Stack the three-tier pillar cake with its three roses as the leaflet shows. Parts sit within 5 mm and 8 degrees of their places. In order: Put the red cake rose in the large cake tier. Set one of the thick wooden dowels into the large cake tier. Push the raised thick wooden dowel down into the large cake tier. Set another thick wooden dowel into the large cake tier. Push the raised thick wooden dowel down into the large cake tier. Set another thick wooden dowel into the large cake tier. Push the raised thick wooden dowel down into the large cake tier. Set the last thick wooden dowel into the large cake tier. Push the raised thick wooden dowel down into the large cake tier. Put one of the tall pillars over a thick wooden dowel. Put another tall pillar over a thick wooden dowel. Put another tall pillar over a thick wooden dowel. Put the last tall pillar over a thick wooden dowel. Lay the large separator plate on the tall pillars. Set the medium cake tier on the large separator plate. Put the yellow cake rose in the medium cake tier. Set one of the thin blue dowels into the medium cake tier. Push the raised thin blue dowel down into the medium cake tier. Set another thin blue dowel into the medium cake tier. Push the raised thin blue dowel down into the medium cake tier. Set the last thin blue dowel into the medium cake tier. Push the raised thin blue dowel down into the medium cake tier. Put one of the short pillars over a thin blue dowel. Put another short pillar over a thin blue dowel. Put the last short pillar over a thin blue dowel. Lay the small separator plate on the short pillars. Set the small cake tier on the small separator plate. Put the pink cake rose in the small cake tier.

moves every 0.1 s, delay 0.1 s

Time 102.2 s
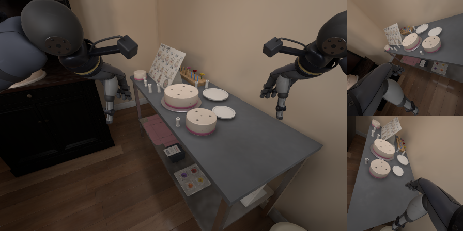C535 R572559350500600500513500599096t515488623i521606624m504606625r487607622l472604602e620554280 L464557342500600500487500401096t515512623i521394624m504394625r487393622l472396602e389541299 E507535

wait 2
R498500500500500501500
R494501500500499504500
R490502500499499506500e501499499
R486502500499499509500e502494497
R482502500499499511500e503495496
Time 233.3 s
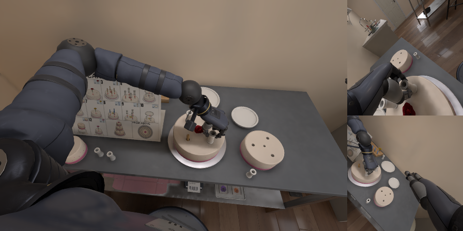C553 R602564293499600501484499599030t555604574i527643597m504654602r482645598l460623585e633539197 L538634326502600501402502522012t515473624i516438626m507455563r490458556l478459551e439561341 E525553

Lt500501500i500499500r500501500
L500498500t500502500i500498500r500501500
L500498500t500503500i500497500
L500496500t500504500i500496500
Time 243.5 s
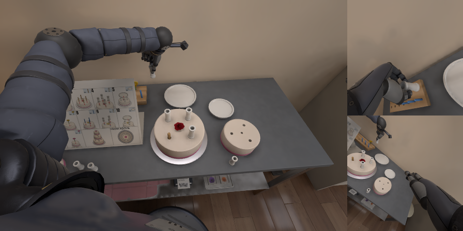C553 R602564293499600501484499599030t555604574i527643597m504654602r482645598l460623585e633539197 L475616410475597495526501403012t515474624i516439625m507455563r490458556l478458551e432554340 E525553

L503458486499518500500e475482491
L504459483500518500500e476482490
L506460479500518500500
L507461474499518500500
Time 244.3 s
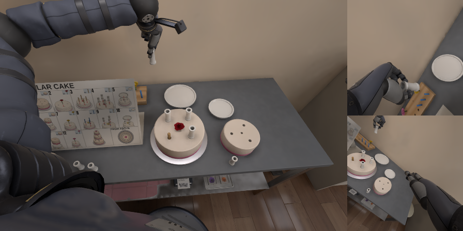C553 R602564293499600501484499599030t555604574i527643597m504654602r482645598l460623585e634539197 L481585389475596508473501404012t515474624i516439625m507455563r490457556l478458551e412542332 E525553

L505501483
L502501495499501500500
Lt502487497
hold
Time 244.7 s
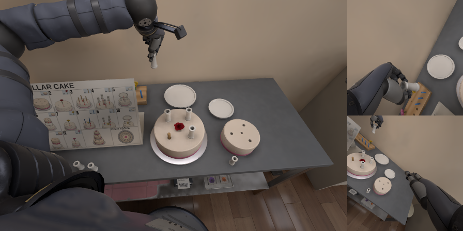C553 R602564293499600501484499599030t555604574i527643597m504654602r482645598l460623585e634539197 L482585383475596509468501405012t515474624i516439625m507455563r490457556l478458551e409542330 E525553

L500501500
R500504500e500505500 L500505499e499502499
R500512500e500513500 L500512500e499509499
R500520500e500520500 L500520500e499518499
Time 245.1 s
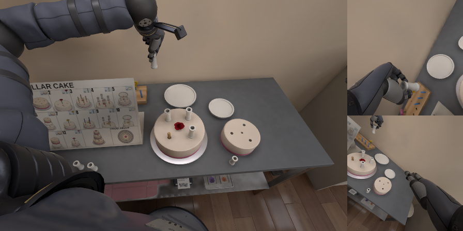C553 R602564293499600501484499599030t555604574i527643597m504654602r482645598l460623585e634538197 L482585383475597509468501405012t516474624i516439625m507455563r490457556l478458551e409541330 E525553

R500526500e500524499 L500526500e499524500
R500528500e500525499 L500528500e499526500
R500525500e500524499 L500525500e499524500
R500523500e500523500 L500522500e499523500
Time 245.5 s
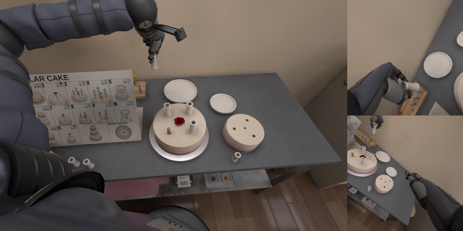C553 R602565292499600501484499599030t555604574i527643597m504654602r482645598l460623585e634538196 L482586383475597509468501405012t516474624i516439625m507455563r490457556l478458551e409540330 E525553

R500519500e500521501 L500518500e500521500
R500512500e500517501 L500512500e500516499
R500504500
hold
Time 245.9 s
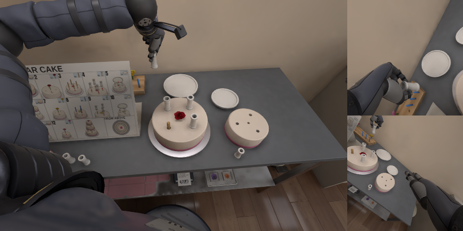C553 R602563293499600501484499599030t555604574i527643597m504654602r482645598l460623585e633538196 L482584383475597509468501405012t516474624i516439625m507455563r490457556l478458551e409540330 E525553

hold
hold
hold
L500491498500505500500
L501481495500510500500
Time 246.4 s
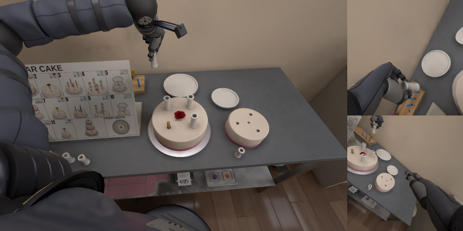C553 R602563293499600501484499599030t555604574i527643597m504654602r482645598l460623585e633539197 L482584383475597509468501405012t516474624i516439625m507455563r490457556l478458551e409540330 E525553

L503476487500514499500
L505479479500516500500
L506487474500517500500
L507495472500518500500
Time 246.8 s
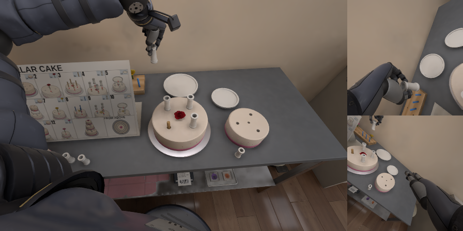C553 R602563293499600501484499599030t555604574i527643597m504654602r482645598l460623585e633539197 L484575378478597513451501413012t516474624i516439625m507455563r490457556l478458551e405539327 E525553

L507502473499518500500
L507505474499518500500
L507508475500518500500
L506509475500518500500
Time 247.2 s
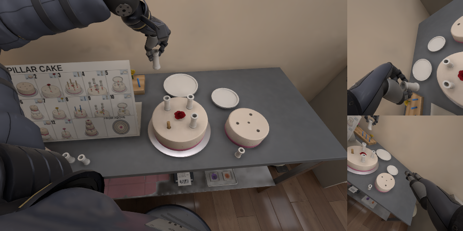C553 R602563293499600501484499599030t555604574i527643597m504654602r482645598l460623585e633539197 L487575367482597519429500429012t516474624i516439625m507455563r490457556l478458551e400541324 E525553

L506509476499518499500
L506510478499518499500e490504492
L505512478500518500500e491502492
L505512478500518500500
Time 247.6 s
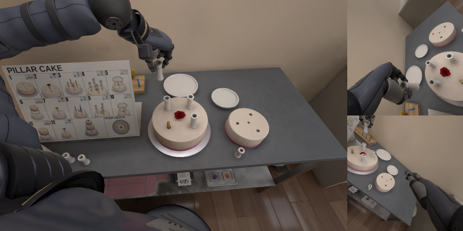C553 R602563293499600501484499599030t555604574i527643597m504654602r482645598l460623585e633539197 L490579357488597523413501450012t516474624i516439625m507455563r490457556l478458551e396543320 E525553

L505512478500517500500
L506513478499517500500
L505514479499518500500
L505515479500518500500
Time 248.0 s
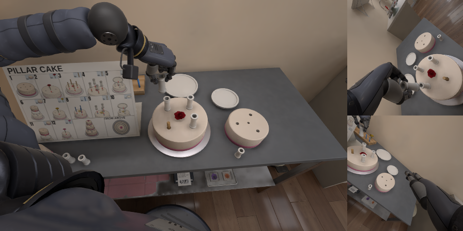C553 R602564293499600501484499599030t555604574i527643597m504654602r482645598l460623585e633539197 L492585347494597525403501475012t516474624i516439625m507455563r490457556l478458551e393545318 E525553

L505517478500518500500
L506518477500518500500
L506520477500518500500
L506522478499517500500
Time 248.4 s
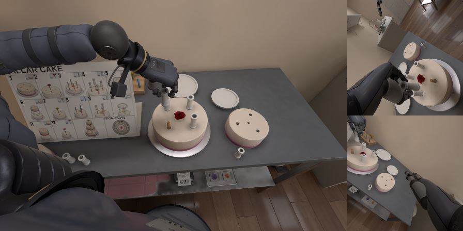C553 R602563293499600501484499599030t555604574i527643597m504654602r482645598l460623585e633539197 L495592338501597526400500501012t516474624i516439625m507455563r490457556l478458551e392548317 E525553

L504522483499514500500
L503520488500511499500
L501512493500506499500
hold
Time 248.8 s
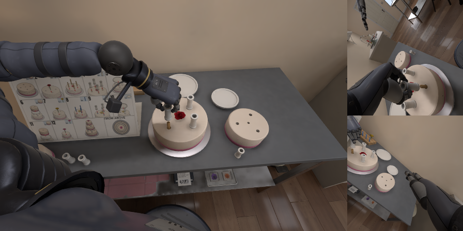C553 R602564293499600501484499599030t555604574i527643597m504654602r482645598l460623585e633539197 L497601330506597525403501523012t516474624i516439625m507455563r490457556l478458551e392551317 E525553

L500500500
hold
hold
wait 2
L500504499501500501500
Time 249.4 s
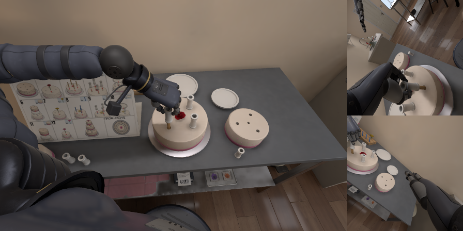C553 R602564293499600501484499599030t555604574i527643597m504654602r482645598l460623585e633539197 L497602330507597525403501524012t516474624i516439625m507455563r490457556l478458551e392551317 E525553

L501509499502501502500
L501513499
L500514500
L499516500i501511497
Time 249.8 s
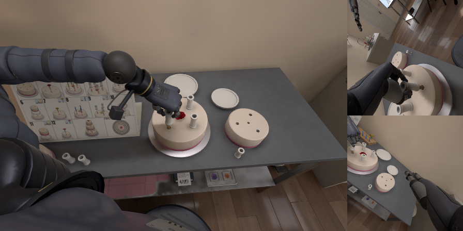C553 R602564293499600501484499599030t555604574i527643597m504654602r482645598l460623585e633539197 L497606330506596526403499525012t516474624i516439625m507455563r490457556l478458551e393552318 E525553

L500516500
L500515499e502501502
L500513499
L500508500
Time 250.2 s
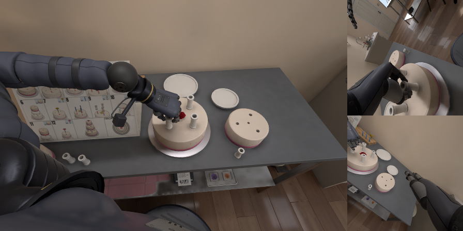C553 R602564293499600501484499599030t555604574i527643597m504654602r482645598l460623585e633539197 L497613329506596526403499525012t516473624i515439626m507455563r490457556l478458551e394553319 E525553

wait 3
L501500500t501494499i501506499
L501499500t500499500i500500501
Lt500501500i500498500
L500499500t500502500i500497500
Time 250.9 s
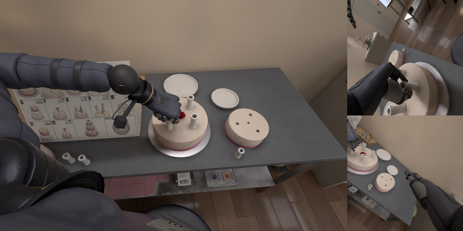C553 R602564293499600501484499599030t555604574i527643597m504654602r482645598l460623585e634539197 L497614329506596526403499525013t516475625i515438626m507455563r490457556l478458551e394553319 E525553

L500498500t500503500i499496499
L500496500t500507499i500490499m500500502r500501502l500501501
L500490500t500515499i500483499m500503504r500503503l501503503
L500483501500499500500t500517500i500480500m500500505r500502506l500501504
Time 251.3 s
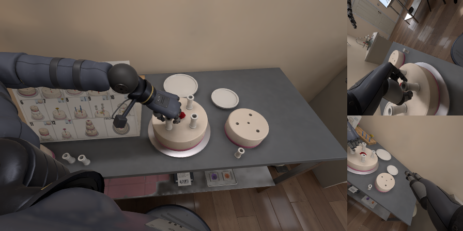C553 R602564293499600501484499599030t555604574i527643597m504654602r482645598l460623585e633539197 L497613329506596526403499525019t516478624i515433626m507455563r490458556l478458551e394553319 E525553

L502477505501496499500t500511500i500486500m500500506r500501504l500501503
L505474511502492497500m499500506r500500503l500500506
L509477520502488495500m499500506r500500502
L512481528503485494500r500500502
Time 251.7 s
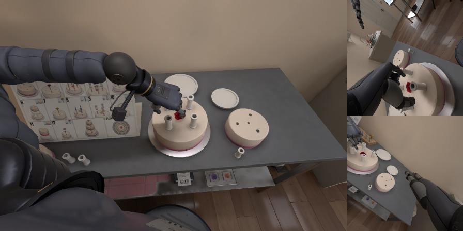C553 R602564293499600501484499599030t555604574i527643597m504654602r482645598l460623585e633539197 L498604332506596528402501519043t515493624i515414626m507456570r490460562l478460556e393551319 E525553

L513487531504483494500r500500502
L513490530505483495500t499499500m500500501r500500502
L513493528505483495500r500500502e514498512
L513494528506483494500r500500502e515500512
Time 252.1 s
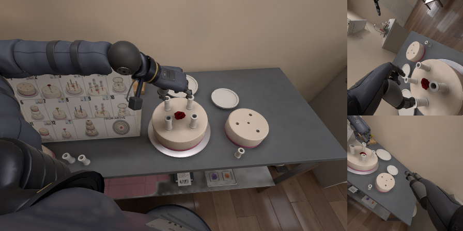C553 R602564293499600501484499599030t555604574i527643597m504654602r482645598l460623585e633539196 L504598344506594535400508496044t515493624i515414625m506456574r490460564l478460559e397551322 E525553

L512495527506483495500e516502513
L512497526506483495500l501501500e516503513
L512498525507483496500e520504515
L512500525507483497500
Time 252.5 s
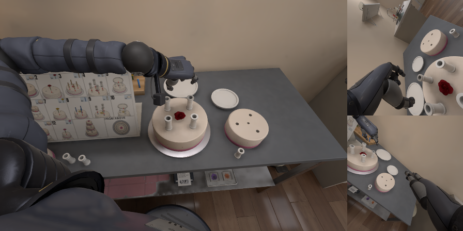C553 R602564293499600501484499599030t555604574i527643597m504654602r482645598l460623585e633539197 L509596357504590543405517472043t515493624i515414625m506456574r490460566l478461559e404551327 E525553

L512500525507483497500
L512502524507483497500
L512503524507483497500
L512504524508483498500
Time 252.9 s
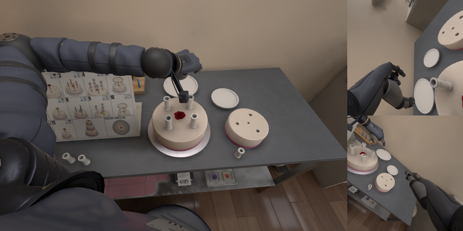C553 R602564293499600501484499599030t555604574i527643597m504654602r482645598l460623585e633539197 L514596368495585552416525452043t515493624i515414625m506456574r490460566l479461559e415554334 E525553

L512505524508483499500
L512506524508484499500e534508511
L512508524508484500500e537506510
L512510524508483500500
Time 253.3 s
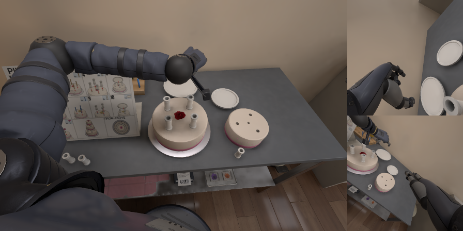C553 R602564293499600501484499599030t555604574i527643597m504654602r482645598l460623585e633539197 L518598378484580558431533436043t515493624i515414625m506456574r490460566l479461559e428558339 E525553

L512513523507483501500
L512515523507483501500
L511519522507483502500
L511522521508483502500
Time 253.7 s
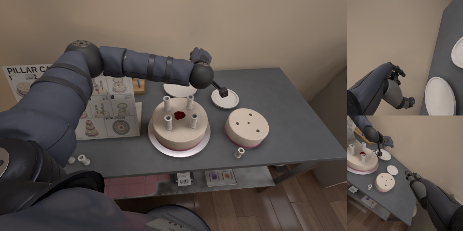C553 R602563293499600501484499599030t555604574i527643597m504654602r482645598l460623585e633539197 L523602389468573560449540424043t515493624i515414625m506456574r490460566l479461559e445563342 E525553

L510525519508484503500
L509528517507484503500
L508533514506484503500e547521487
L506536511506484504500e549522482
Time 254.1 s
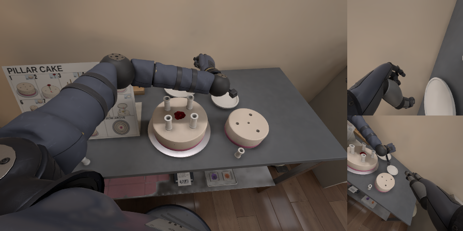C553 R602563293499600501484499599030t555604574i527643597m504654602r482645598l460623585e633539197 L527613397451565558467547418043t515493624i515414625m506456574r490460566l479461559e464572339 E525553

L504533507506486504500
L502527503504490503500
L501516501502495501500
hold
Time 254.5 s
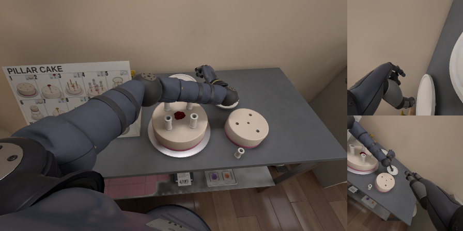C553 R602564293499600501484499599030t555604574i527643597m504654602r482645598l460623585e633539197 L528626400436558551481552417043t515493624i515414625m506456574r490460566l479461559e482581331 E525553

hold
L500500500500500500500
hold
L500500500
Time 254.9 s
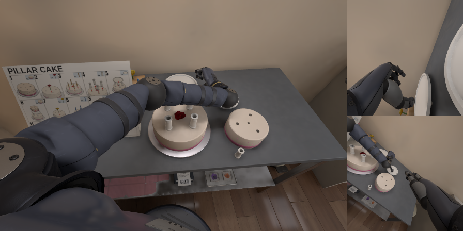C553 R602564293499600501484499599030t555604574i527643597m504654602r482645598l460623585e634539197 L528628400435558550483553417043t515493624i515414625m506456574r490460566l479461559e484582330 E525553

hold
hold
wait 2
Rt511492504i498496505m500493506r500499501
Rt523467520i494484515m499452524r501475518l501492508
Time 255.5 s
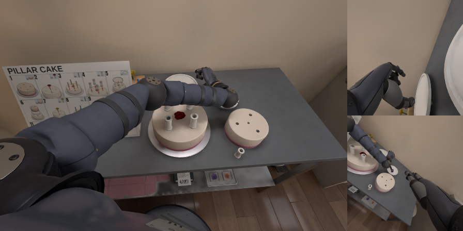C553 R602564293499600501484499599030t556604575i526643597m504654602r482645598l460623585e633539197 L528628400435558550483553417043t515493624i515414625m506456574r490460566l479461559e484582330 E525553

Rt515437538i491471522m500407508r504430520l506459520
Rt480414545i491468521m502403469r507402486l515425502
Rt441412532i494477513m503438454r506423452l517427469
Rt445445515r504464450l507456457
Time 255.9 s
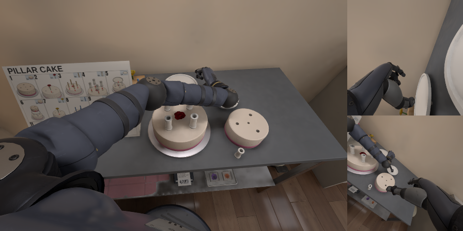C553 R602564293499600501484499599035t564533618i517613620m505552599r487557607l473564600e633539197 L528628400435558550483553417043t515493624i515414625m506456574r490460566l479461559e484582330 E525553

Rt465469499l506489470
Rt488488497m500499494r500500492l504500493
Rt495494498m500500495l501501497 L501498499
L506490496498501497500
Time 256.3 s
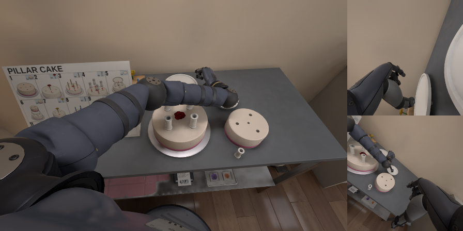C553 R602564293499600501484499599071t517489623i515606624m506544577r490540567l478538562e633539197 L528628400435558550483553417043t515493624i515414625m506456574r490460566l479461559e484582330 E525553

Rl501500498 L513481492496502493500
Rl501500499 L523478486495502489500
L531482481493503486500
L535486479492504484500e508490501
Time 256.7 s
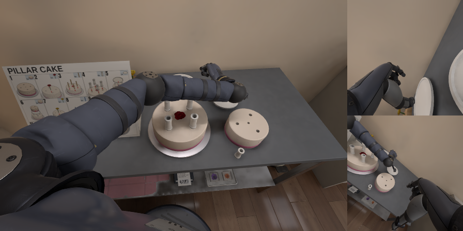C553 R602564293499600501484499599072t515488623i515606624m506544575r490540566l479539560e634539196 L536621395444568548486550414043t515493624i515414625m506456574r490460566l479461559e483579332 E525553

L533489480492504484500
L531492481492503485500
L530494482491503485500
L530495482491504485500
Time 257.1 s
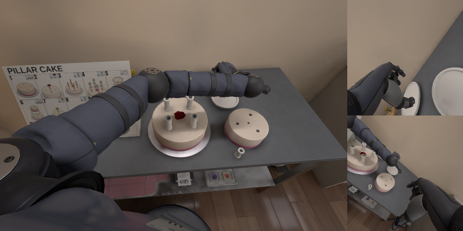C553 R602564293499600501484499599072t515488623i515606624m506544575r490540566l479539560e633539197 L551617387464584541492541409043t515493624i515414625m506456574r490460566l479461559e486575332 E525553

L528496482492504485500
L528497483492504485500
L528498483491504485500e504500498
L528498483491504485500
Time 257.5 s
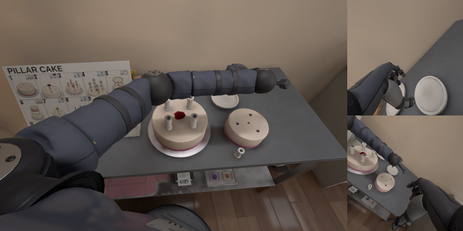C553 R602564293499600501484499599072t515488623i515606624m506544575r490540566l479539560e633539197 L564616379486594531495531405043t515493624i515414625m506456574r490460566l479461559e488576330 E525553

L528498483491503485500
L529500483491503485500
L529500483491504485500
L530500482491504485500e505499497
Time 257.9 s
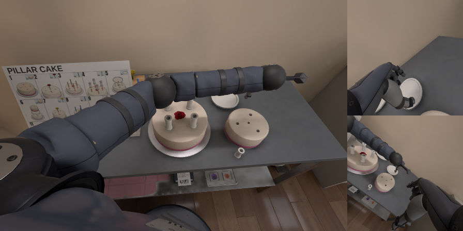C553 R602563293499600501484499599072t515488623i515606624m506544575r490540566l479539560e633539197 L577616371509598518496518402043t515493624i515414625m506456574r490460566l479461559e491578328 E525553

L532501481491504485500e507489500
L535502480491504485500e510484500
L536503479491503486500e512485497
L531504481492503488500e513489496
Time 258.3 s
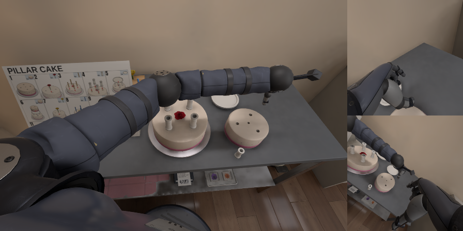C553 R602564293499600501484499599072t515488623i515606624m506544575r490540566l479539560e633539197 L592616362531595504493506400043t515493624i515414625m506456574r490460566l479461559e494575327 E525553

L524505486494502491500e511493495
L513503493
L504501497
hold
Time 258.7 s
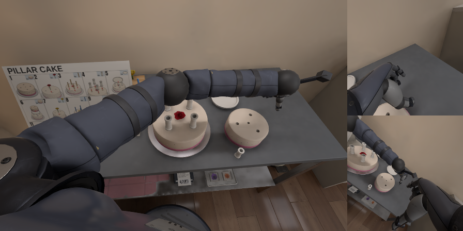C553 R602564293499600501484499599072t515488623i515606624m506544575r490540566l479539560e633539197 L601618356540592496491500400043t515493624i515414625m506456574r490460566l479461559e499571325 E525553

hold
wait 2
B500500503
B500500511
B500500524
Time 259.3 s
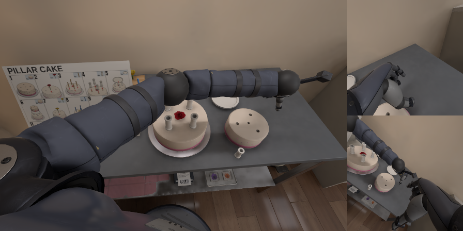C553 R602564293499600501484499599072t515488623i515606624m506544575r490540566l479539560e633539197 L601618356540592496491500400043t515493624i515414625m506456574r490460566l479461559e499571325 E525553

L499500501 B500500537
R498500502 L498500502 B500500548
L498500502 B500500558
B500500566
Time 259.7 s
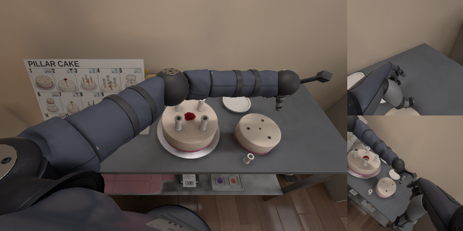C553 R602564293499600501484499599072t515488623i515606624m506544575r490540566l479539560e633539197 L601618357540592497491500400043t515493624i515414625m506456574r490460566l479461559e498571325 E525553

L499500501 B500500572
B500500575
R499499501 B500500577
B500500577
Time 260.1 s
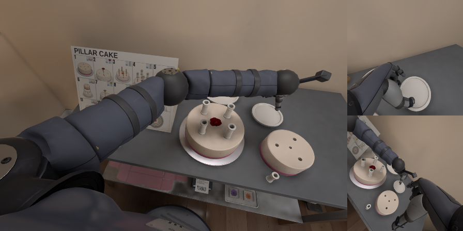C553 R602564293499600501484499599072t515488623i515606624m506544575r490540566l479539560e633539197 L601618357540592496491500400043t515493624i515414625m506456574r490460566l479461559e498571325 E525553

B500500576
R499500499 B500500571
B500500565
B500500556
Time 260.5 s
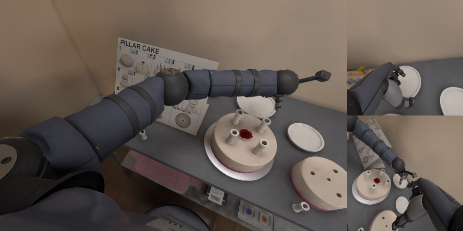C553 R602564293499600501484499599072t515488623i515606624m506544575r490540566l479539560e633538197 L601618357540592496491500400043t515493624i515414625m506456574r490460566l479461559e498571325 E525553

B500500547
R501500499 B500500535
L501500498 B500500523
R501500498 B500500511
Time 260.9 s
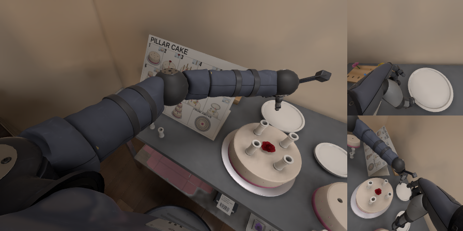C553 R602564293499600501484499599072t515488623i515606624m506544575r490540566l479539560e634539197 L601618357540591496491500400043t515493624i515414625m506456574r490460566l479461559e499571325 E525553

L502500498
hold
hold
hold
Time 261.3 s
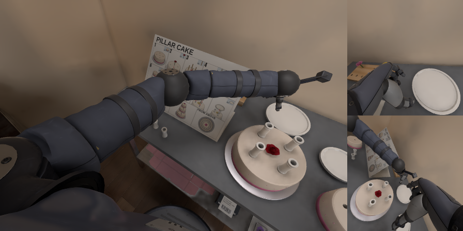C553 R602564293499600501484499599072t515488623i515606624m506544575r490540566l479539560e633539197 L601618356540592496491500400043t515493624i515414625m506456574r490460566l479461559e499571325 E525553

R506508508500501500500t500502501i500498501 L500508500
R514518517t500510501i500490501 L500517499
R521527525500502500500t500512501i500489501 L500528499
R525531529500503500500t500513501i500488501 L500532500
